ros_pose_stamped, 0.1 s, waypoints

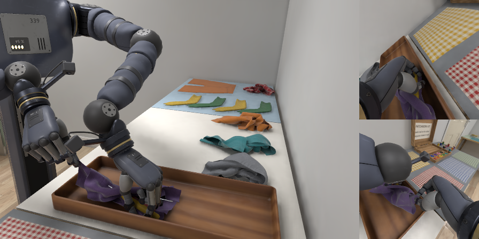R 529 -43 110, 23 41 -88, 88 -47 1, 0, tips 15 41 123, 17 53 124, 7 45 63, -10 42 56, -22 42 51. L 671 32 20, 6 -7 -100, -90 -44 -2, 4, tips 16 -32 123, 16 -60 124, 6 -44 73, -10 -41 64, -22 -39 58. Base. Camera 1056 -220 401, -69 64 -34, 67 74 4
right_pose: {position: {x: 0.5294, y: -0.0427, z: 0.1100}, orientation: {x: -0.831, y: -0.500, z: -0.211, w: 0.120}}
right_gripper: {position: 0.0000}
right_thumb: {thumb_x: 0.0154, thumb_y: 0.0407, thumb_z: 0.1226}
right_index: {index_x: 0.0167, index_y: 0.0529, index_z: 0.1236}
right_middle: {middle_x: 0.0066, middle_y: 0.0448, middle_z: 0.0628}
right_ring: {ring_x: -0.0105, ring_y: 0.0425, ring_z: 0.0560}
right_little: {little_x: -0.0220, little_y: 0.0421, little_z: 0.0511}
left_pose: {position: {x: 0.6706, y: 0.0315, z: 0.0198}, orientation: {x: 0.847, y: -0.530, z: 0.043, w: 0.016}}
left_gripper: {position: 0.0043}
left_thumb: {thumb_x: 0.0158, thumb_y: -0.0323, thumb_z: 0.1234}
left_index: {index_x: 0.0161, index_y: -0.0596, index_z: 0.1243}
left_middle: {middle_x: 0.0064, middle_y: -0.0437, middle_z: 0.0727}
left_ring: {ring_x: -0.0103, ring_y: -0.0406, ring_z: 0.0645}
left_little: {little_x: -0.0217, little_y: -0.0392, little_z: 0.0582}
base: {forward: 0.0000, left: 0.0000, turn_left: 0.000}

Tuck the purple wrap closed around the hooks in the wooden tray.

right_pose: {position: {x: 0.5290, y: -0.0428, z: 0.1105}, orientation: {x: -0.833, y: -0.501, z: -0.205, w: 0.115}}
right_thumb: {thumb_x: 0.0168, thumb_y: 0.0520, thumb_z: 0.1185}
right_index: {index_x: 0.0186, index_y: 0.0420, index_z: 0.1188}
right_middle: {middle_x: 0.0066, middle_y: 0.0448, middle_z: 0.0636}
right_ring: {ring_x: -0.0105, ring_y: 0.0424, ring_z: 0.0557}
right_little: {little_x: -0.0215, little_y: 0.0421, little_z: 0.0509}
left_pose: {position: {x: 0.6706, y: 0.0316, z: 0.0200}, orientation: {x: 0.845, y: -0.533, z: 0.043, w: 0.016}}
left_gripper: {position: 0.0000}
left_thumb: {thumb_x: 0.0158, thumb_y: -0.0366, thumb_z: 0.1223}
left_index: {index_x: 0.0163, index_y: -0.0552, index_z: 0.1230}
left_middle: {middle_x: 0.0064, middle_y: -0.0437, middle_z: 0.0688}
left_ring: {ring_x: -0.0103, ring_y: -0.0406, ring_z: 0.0608}
left_little: {little_x: -0.0206, little_y: -0.0402, little_z: 0.0546}
base: {forward: 0.0000, left: 0.0000, turn_left: -0.001}
